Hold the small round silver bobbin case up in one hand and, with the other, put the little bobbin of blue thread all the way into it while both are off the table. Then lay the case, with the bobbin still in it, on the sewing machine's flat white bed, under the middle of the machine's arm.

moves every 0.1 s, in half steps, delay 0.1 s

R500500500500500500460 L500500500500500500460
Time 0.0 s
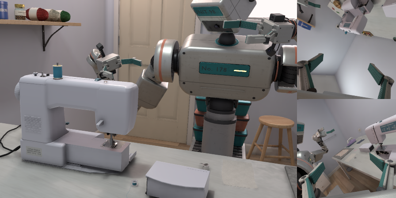C514 R481548569562507422424529442144e479615643 L569503494403507479522527406144e690556483

R505504494500496503460 L498506499498502499460
R513510479501492508460 L500516497498504499460
R524522453503482517460 L497536490496510495500
R539536427503472527460 L495560486494514491460
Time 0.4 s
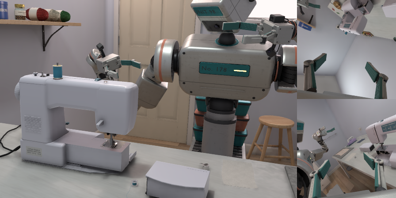C514 R483549566565510425425527439097e477614642 L569506493402508481521526406105e691558484

R550548405502464534460 L493582482491520486460
R558556394503460540460 L493598480489526485460
R560560388502458544470 L492608477487528483465
R563560385504456545500e387418434 L491612476489530482500
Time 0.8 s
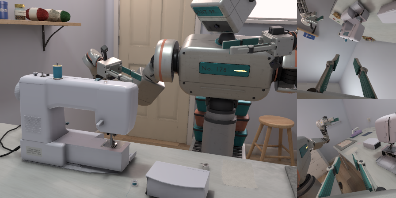C514 R491557550577525441437514424031e463606637 L568520490401515493510519402039e695566488

R561562383504462545500e390410419 L491614476487530481500
R560560381506470542500 L491614476487530481500
R558558381508492536500 L493616475486530482500
R556554377512516531500 L492614477486530482500
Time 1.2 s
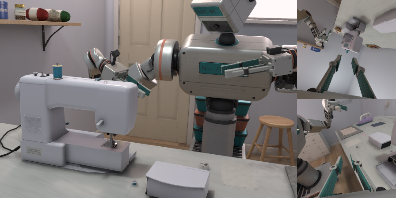C514 R502567531578545458451503413029e446591623 L566539486404526507496512401038e697571490

R549552372514540525500e470468413 L492616477487530481500
R543546368513554519500e485484402 L492614477487530481500
R539540362513562517500e497494383 L492616474487528481500
R539538362512564514500e508498364 L492614474487528481500
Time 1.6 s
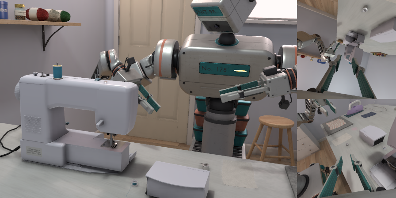C514 R509575510560559446432503427029e442586607 L565558482409536521480506402038e695574490

R541534366511566513500e520498351 L491614476487530481500
R544534376508568513500e535498344 L493614475487530481500
R535526399505564511500 L494602478487526483500
R522514427500554507500 L495580484489520487500
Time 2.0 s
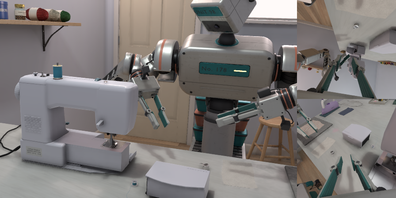C514 R516582489534567434410501455029e446586583 L564576478418547533464503407038e690575488

R510506450496544505500e513476435 L497562488491516488500
R503504462496538502500e489444455 L494554491493512490500
R501504468496534502500e466396462 L495548489494512491500
R498504476494530501500e456368472 L495542494495508494500
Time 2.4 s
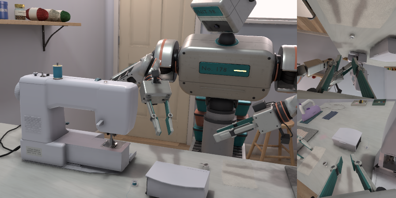C514 R518583482516566427403499477029e446578573 L563586476424553537457501410038e686575487

R494504481496526499500e458356479 L495532496496506495500
R493504490496524499500e467352481 L494528498498504496500
R494502491497522498500e481346476 L494524498498504496500
R492504491498522499500e495340474 L494526498498504496500
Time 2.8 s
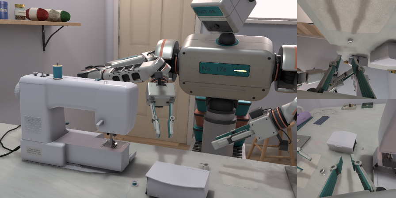C514 R517583479505564423400498491029e440554569 L562591476426555539453500411038e684575486

R493504490498520499500e510336470 L493526500497504498500
R492504491498522499500e525332466 L494524501497504498500
R492504494498524499500e547320460 L492524504
R488506496497528500500e568318455 L489526505
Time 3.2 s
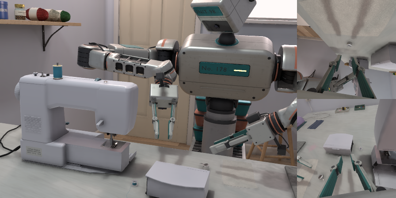C514 R517584478497563422400499503029e443528563 L561595476428557540452500413038e682576486

R485504497497530500500e583334454 L486524505498502499500
R484502498496532502500e586366454 L487524508
R482502494497534500500e582410453 L484526508
R481506489496544502500e589442436 L480532510
